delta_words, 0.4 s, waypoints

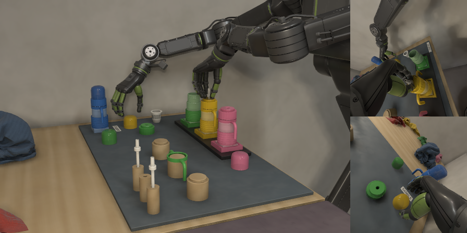R -165 398 1438, -1 100 1, -76 0 -65, 61, tips 15 9 125, 21 85 126, 4 85 126, -12 87 122, -27 84 110. L 110 308 1316, -1 100 0, 66 1 -76, 7, tips 16 -35 125, 22 -59 125, 4 -55 125, -13 -51 122, -27 -54 109. Base. Camera 470, 0 28 96, 100 1 0

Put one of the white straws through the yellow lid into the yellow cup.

R left 1 down 15 close 9t500504500i500495500m500495500r500496500l499502499 L left 1 up 1 close 7t499500500i500501500m500500501r500500500l499500500 B500500500
